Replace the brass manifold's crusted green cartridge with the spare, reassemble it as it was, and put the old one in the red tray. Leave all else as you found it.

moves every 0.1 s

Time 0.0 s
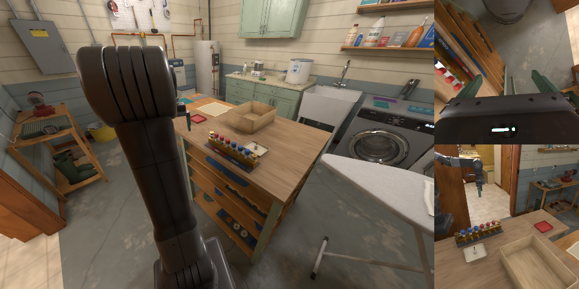C535 R453586391500600500406500465110e471514301

R500499499
B502501498
B507505492
B514511484
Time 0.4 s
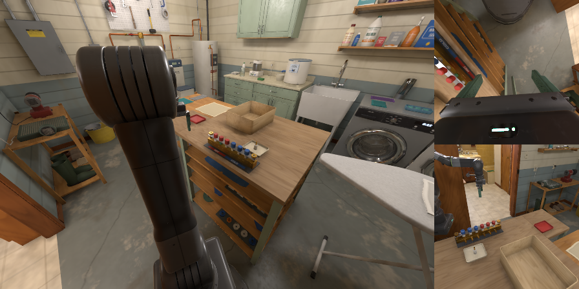C535 R453586391500600500406500465110e471514301

B522516475
B529521468
B534525461
B540528455
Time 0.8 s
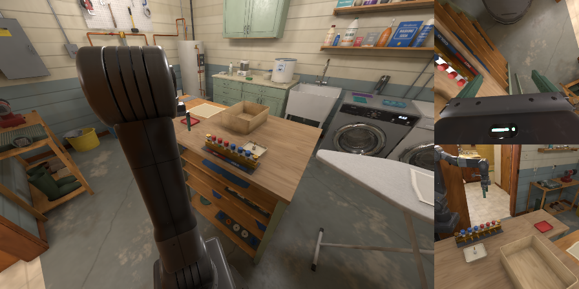C535 R453586391500600500406500465110e473514300

B545531450
B549534446
B552536442
R500500500 B554537439
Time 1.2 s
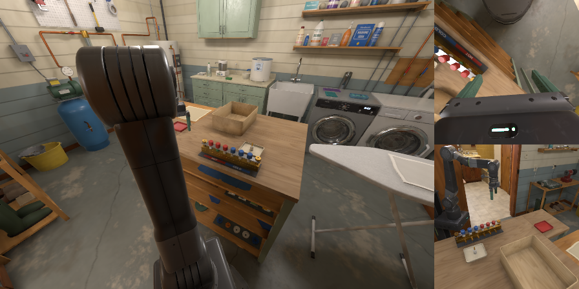C535 R453586391500600500406500465110e471514301

B556538437
B556538437
B556538438
B554537440
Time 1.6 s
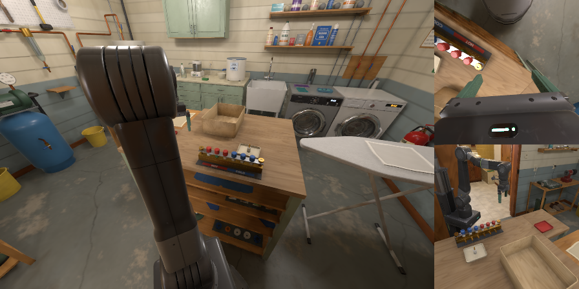C535 R453586391500600500406500465110e474514299

B551535443
B548533447
B543530451
B538527456
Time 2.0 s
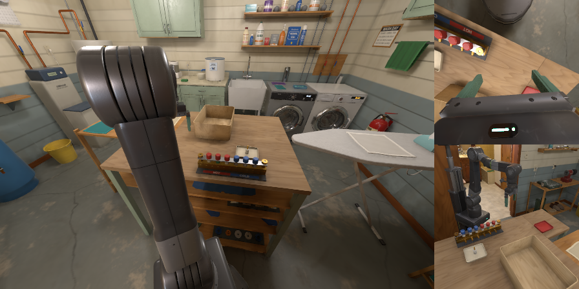C535 R453586391500600500406500465110e473514299

B533523463
B527519470
B519514478
B512509486
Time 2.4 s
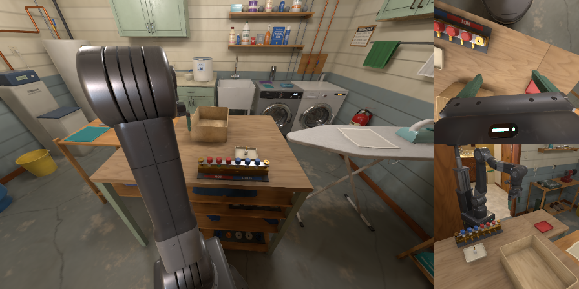C535 R453586391500600500406500465110e472514300

B505504494
hold
hold
hold
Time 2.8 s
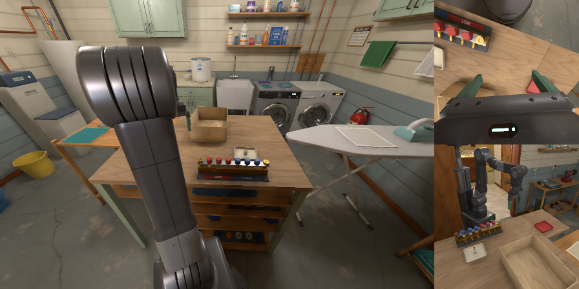C535 R453586391500600500406500465110e471514301

hold
R522499496500511500460
R544499493500522500460
R552499492500526500460
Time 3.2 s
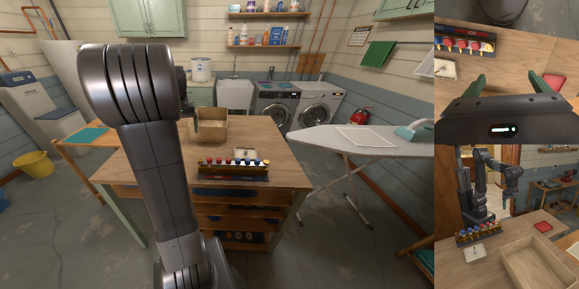C535 R465586389500600500401500486084e474513299

R551499493500526500460
R550500493500525500468
R550500493500525499500
R550499493500525499500
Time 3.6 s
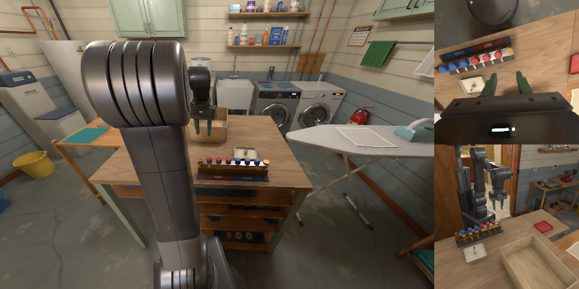C535 R485586387500600500402500521042e478513296

R550499493500526499500
R550500493500526499500
R550500494500525500500
R550500494500525500500
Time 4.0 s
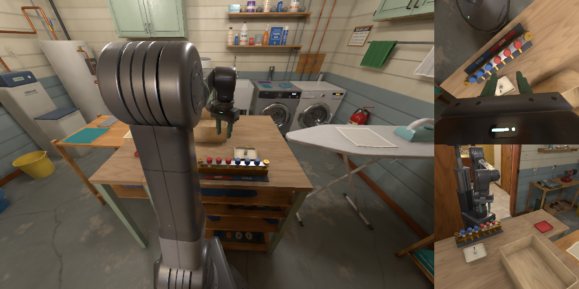C535 R510586384499600500421499561042e482513296

R550499493500525499500
R549499493500525499500
R549500493500526499500
R550500493500526499500
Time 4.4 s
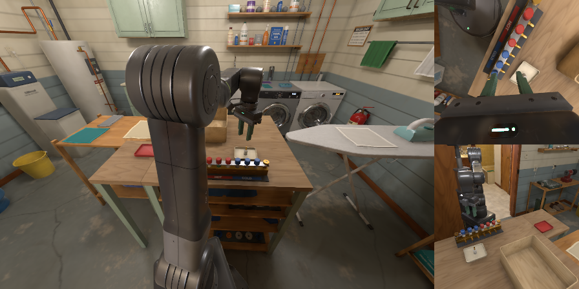C535 R533586381500600500451500587042e487514300

R548503493500525499500
R539516495500525500500
R528529496500525500500
R514532498500525499500
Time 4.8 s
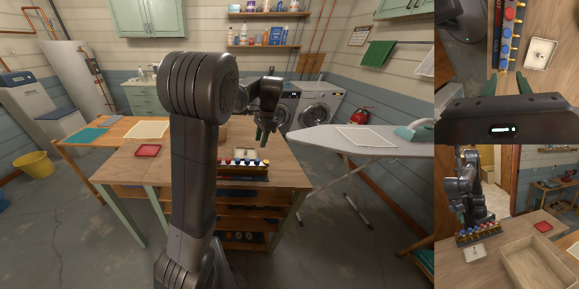C535 R548595379499600500488500599042e493516306

R503527499500523499500
R499515499500514499500
hold
R499500499500501500500
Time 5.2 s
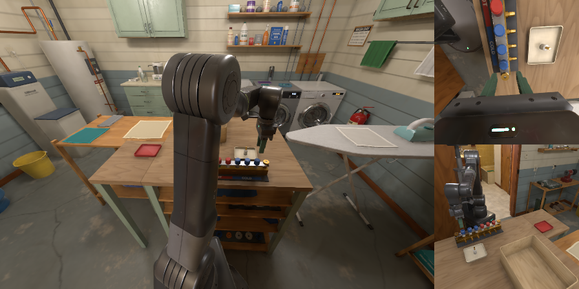C535 R549601379500600500506500600042e494516308

hold
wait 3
R498498499
hold
hold
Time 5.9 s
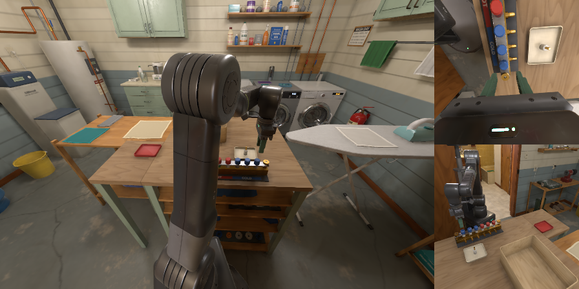C535 R549601379500600500506500600042e494516308

hold
R497510495
R496520491500499500500
R497525493
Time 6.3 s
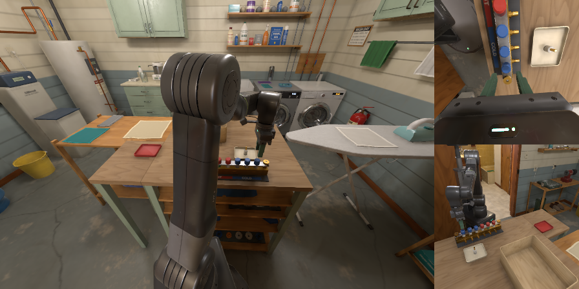C535 R548605377500600500506500600042e494516308

R499526497
R499527499
R499526500
R499519500
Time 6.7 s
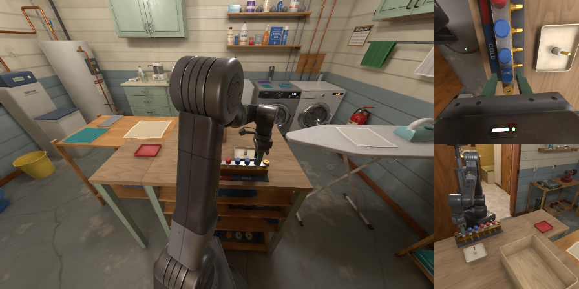C535 R548619376500600500505500600042e496518311

R499511499
R499504499
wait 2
R499499499500500500460
R499499499500500500460
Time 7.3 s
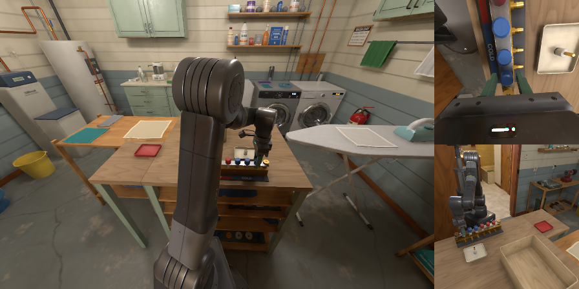C535 R548621376500600500505500600042e497518313

R499499499500500500460
hold
R500499499500500499471
hold
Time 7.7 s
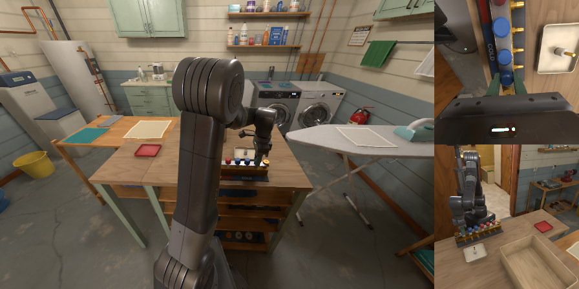C535 R548620376500600500505500600027e497518313

hold
hold
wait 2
R499484499
R501471501
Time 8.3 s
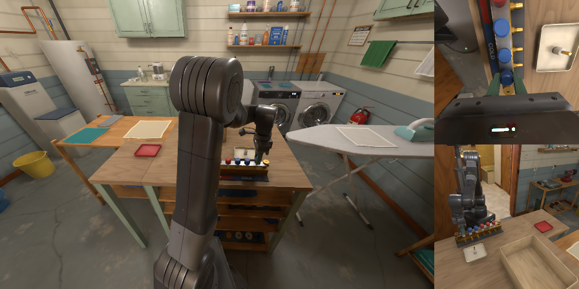C535 R548616376501600500505500600027e496518311

R515475507
R531488514
R539496517
R540499518
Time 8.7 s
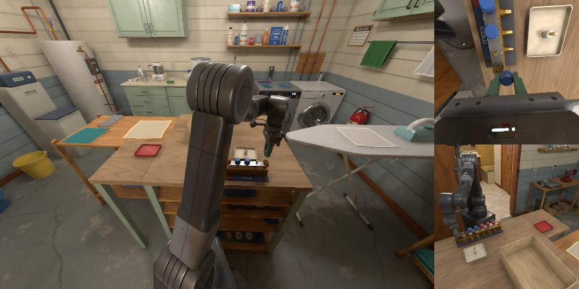C535 R562611383500600499505501600027e502520316

R539501517501500500500
R537506516
R529519513
R518532508
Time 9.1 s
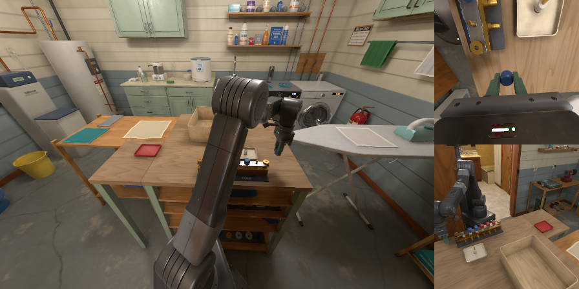C535 R576617389499600500505500600027e512528327

R508540503
R501541500
R499536499
R499528499
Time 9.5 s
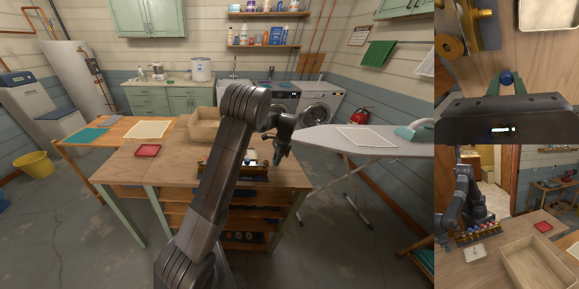C535 R578634390500600500505500600027e517533332

R499517499
R499509499500500500515
hold
hold
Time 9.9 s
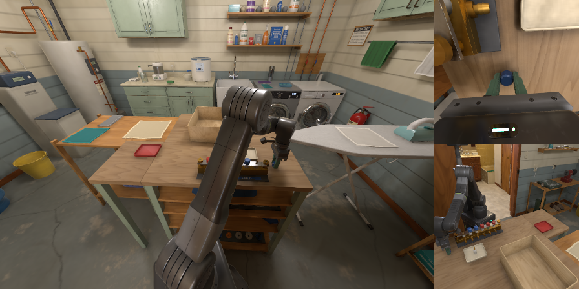C535 R577638390500600500505500600027e518535334

hold
hold
hold
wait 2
R499482499
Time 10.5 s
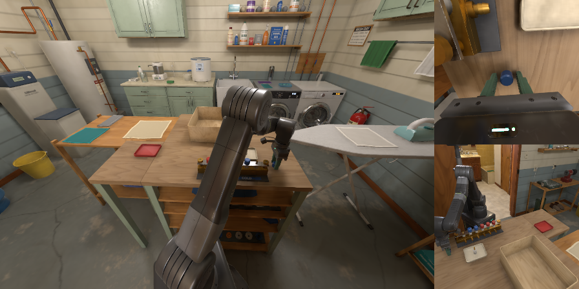C535 R577638390500600500505500600042e518535334

R499465499
R499456499
R498455498
R489459495
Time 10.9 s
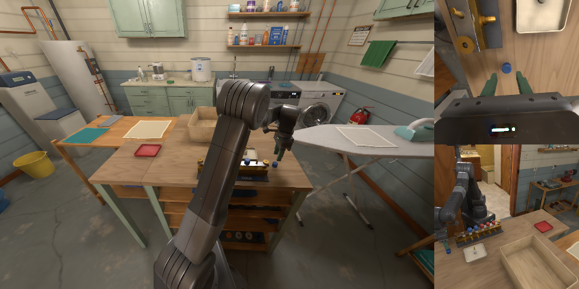C535 R577623390500600500505500600042e514530329

R477466492
R465480489
R458492487
R456498485
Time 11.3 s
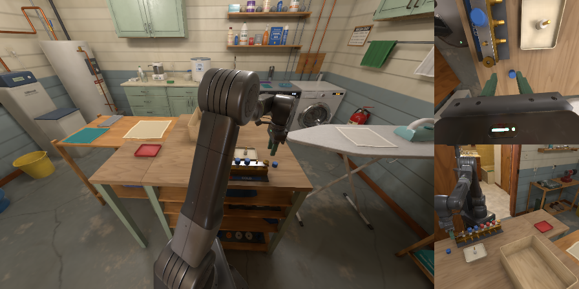C535 R563611385500600500505500600042e504523320

R455500485
R455500485
R456499486
R462499488
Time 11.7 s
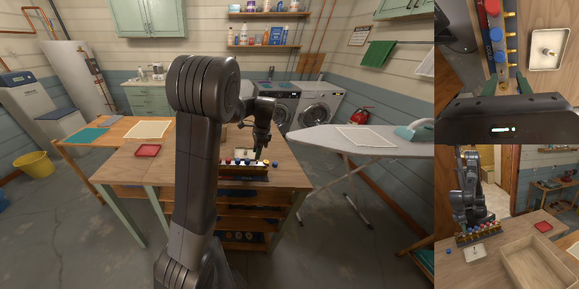C535 R544611379500600500505500600042e494517310

R471500490
R485500495
R495499498
hold
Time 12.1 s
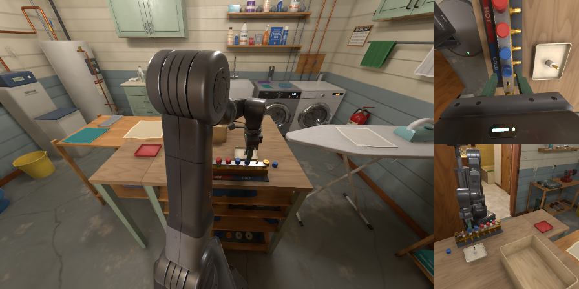C535 R536611377500600500505500600042e490515305

hold
R500514500
R500527500
R500523499
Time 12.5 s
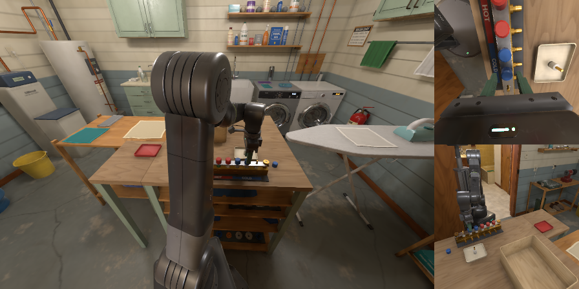C535 R536617377500600500505500600042e491516308

R499512499
R499505499
hold
hold
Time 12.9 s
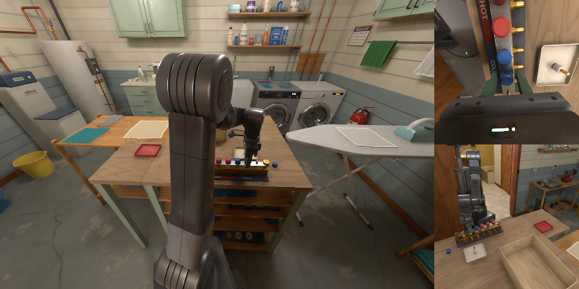C535 R536621377500600500505500600042e492516309

R499499499500499500460
R499499499500499500460
R499499500500500500460
hold
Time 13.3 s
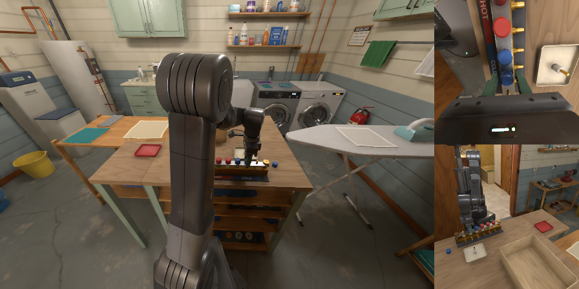C535 R536621377500600500505500600040e492516310

R500500499500500500471
hold
hold
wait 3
R499484499
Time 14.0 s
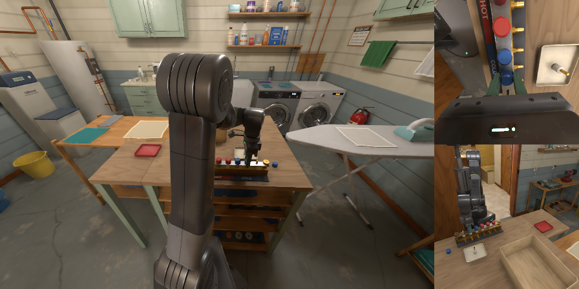C535 R536620377500600500505500600027e492516310

R502471501
R516475512
R531487523
R539496529
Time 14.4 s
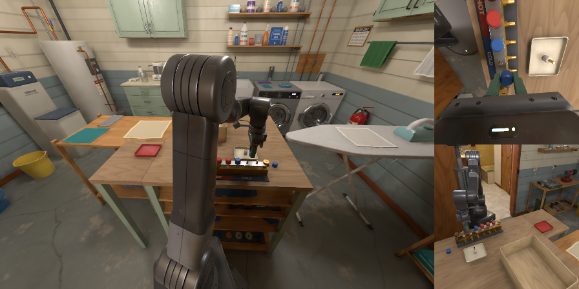C535 R544611382500600500505500600027e495518312

R540499530
R540500530
R539503528
R532516523
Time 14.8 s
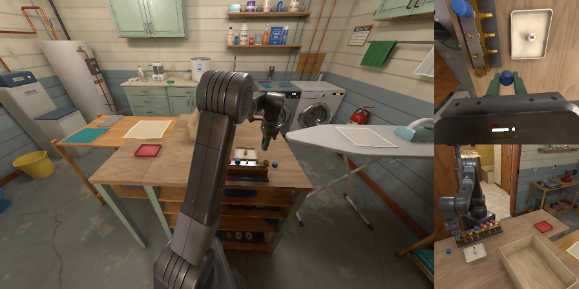C535 R562612395499600499505501600027e506526327

R523530517
R512541509
R503545502
R499539499
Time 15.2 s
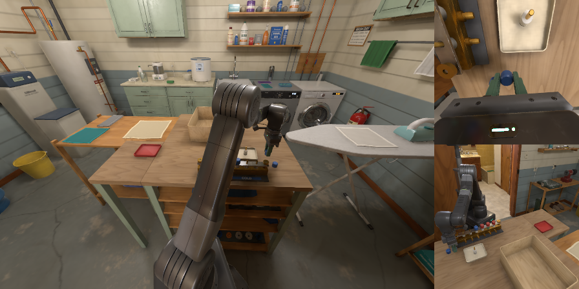C535 R568629400500600500505500600027e512534336

R499528498
R499517499
R499509499500500500515
hold
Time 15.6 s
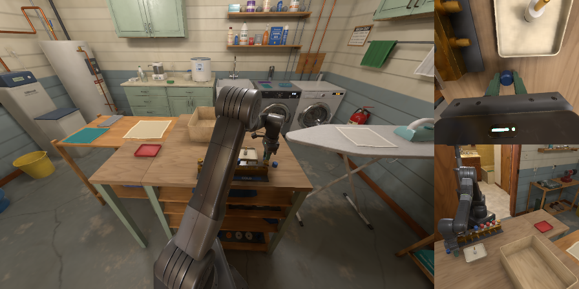C535 R568638400500600500505500600027e514536339

hold
hold
hold
hold
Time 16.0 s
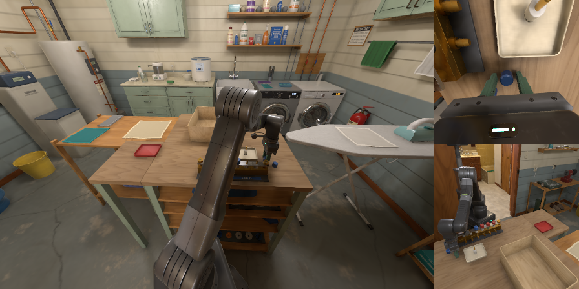C535 R568638400500600500505500600042e514536339

hold
hold
R500482499
R499465499
R499454498
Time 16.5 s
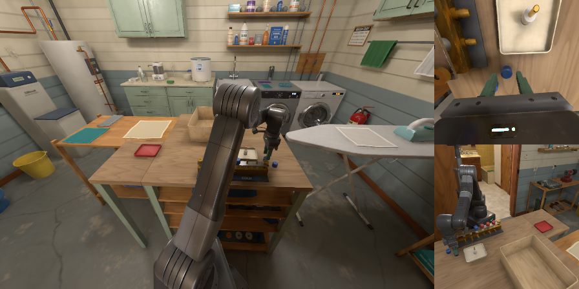C535 R568631400500600500505500600042e512534336

R497451497
R486457492
R472468485
R461482479
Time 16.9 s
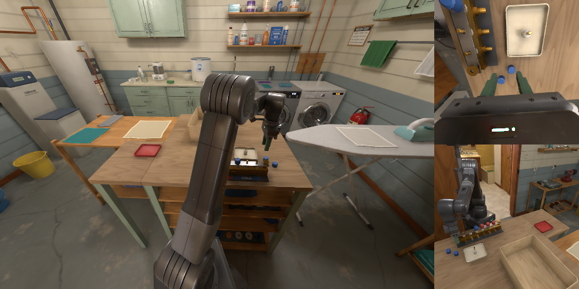C535 R562612397500600500505500600042e506527328

R456494476
R454499475500500500500
R454499475
R454499475
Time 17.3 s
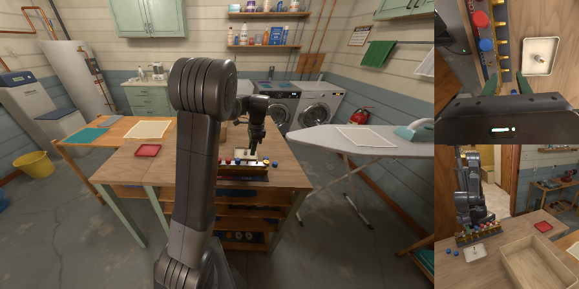C535 R542611387500600500505500600042e494518315

R455500476
R463500479
R473499485
R485499492
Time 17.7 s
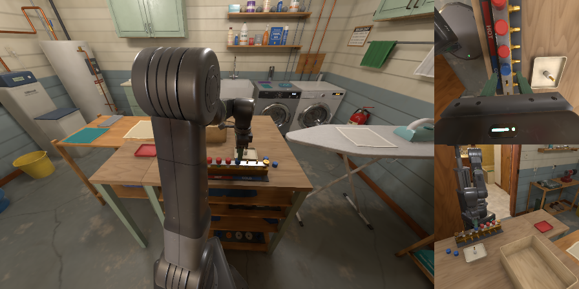C535 R525611378500600500505500600042e487514303

hold
hold
hold
hold
hold
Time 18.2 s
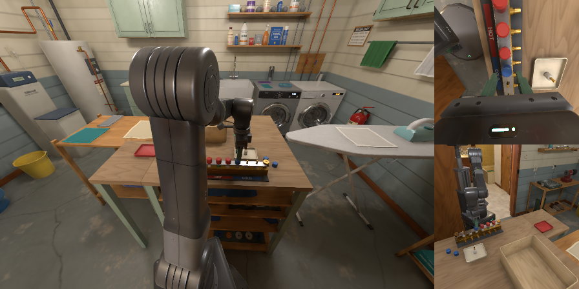C535 R525611378500600500505500600042e486514303

R499514499
R499527499
R499523500
R500512499
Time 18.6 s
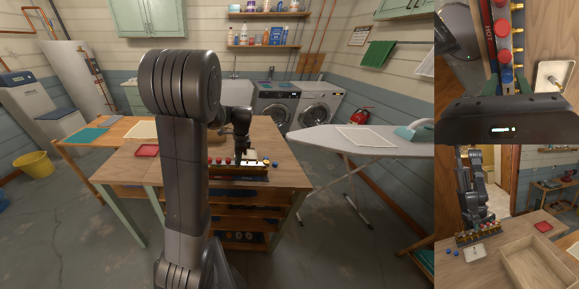C535 R525619377500600500505500600042e487515306

R500505499
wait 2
R499499499500500500460
R499499499500500500460
R499499499501500500460
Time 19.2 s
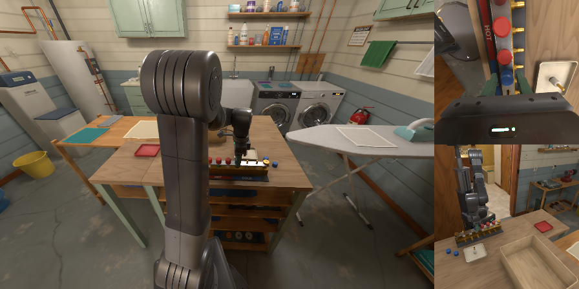C535 R525621377500600500505500600042e488515307

hold
hold
R500500500500500499490
R500500500500500499490
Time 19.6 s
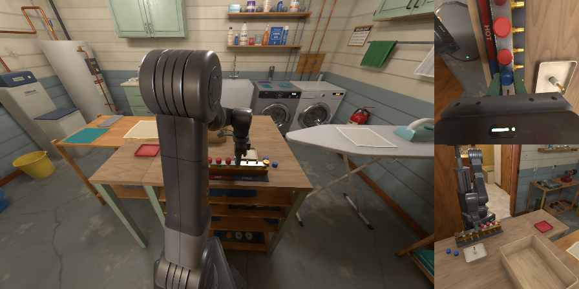C535 R525621377500600501505499600027e487515306

R499500499500500500490
hold
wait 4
R500484500
R499471503
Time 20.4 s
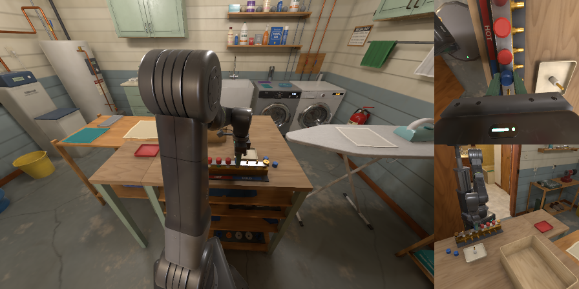C535 R525618377500600500505500600027e487515305

R495476520
R491488541
R489496551
R488501551
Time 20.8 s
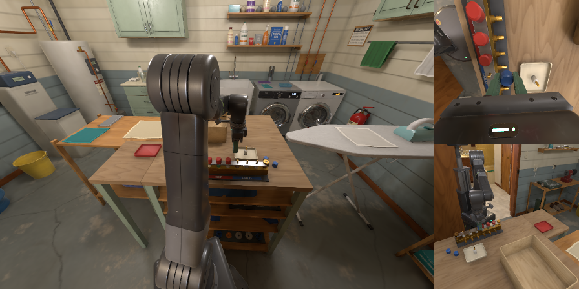C535 R522611393500600500505500600027e487517314

R490514543
R493529534
R496542519
R498547505
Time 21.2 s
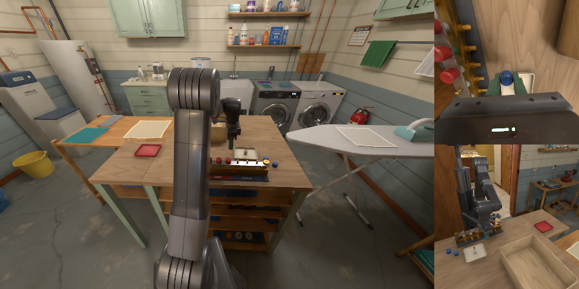C535 R519620408500600500505500600027e488524330

R500540498
R500529497
R500518498
R500509499500500500515
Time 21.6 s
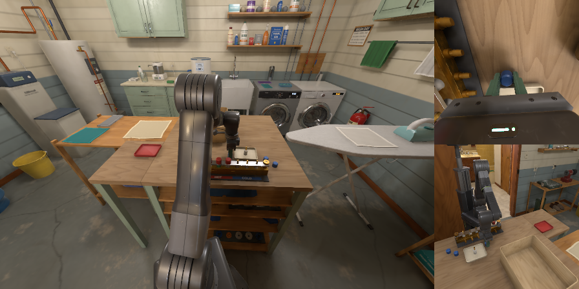C535 R519637408500600500505500600027e489528335

hold
hold
hold
hold
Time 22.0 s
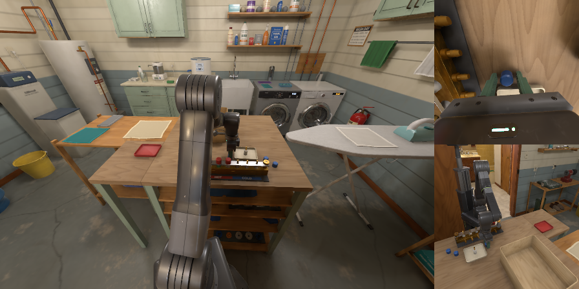C535 R519638408500600500505500600042e490528336

hold
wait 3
R499482498
R499465498
R499457499
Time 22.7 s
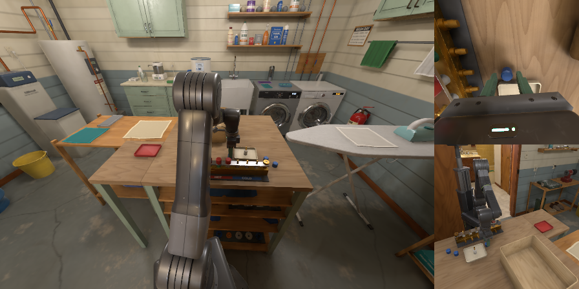C535 R519631408500600500505500600042e489526332

R499457498
R498460490
R496465480
R494478469
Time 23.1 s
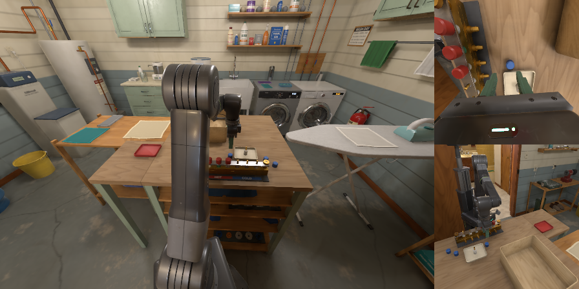C535 R518615405500600500505500600042e487521323

R493491460
R492497456
R492499457
R493500463
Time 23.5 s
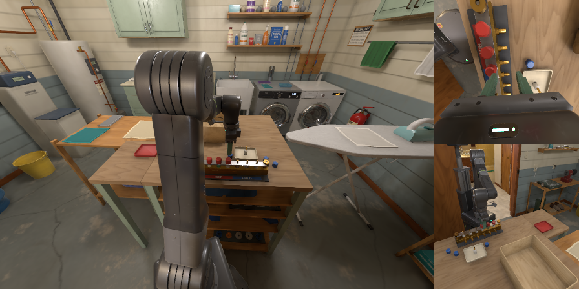C535 R515611386500600501505499600042e484515306

R495500471
R497499484
hold
hold
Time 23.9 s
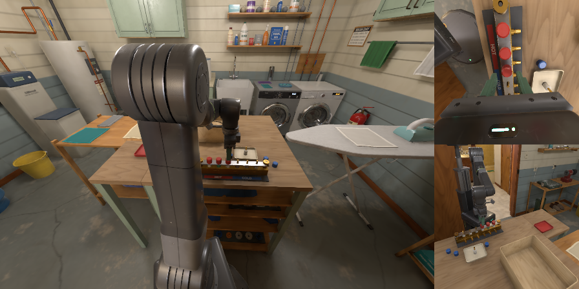C535 R513611378500600500505500600042e483513300

R500500500
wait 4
R500500499
hold
hold
hold
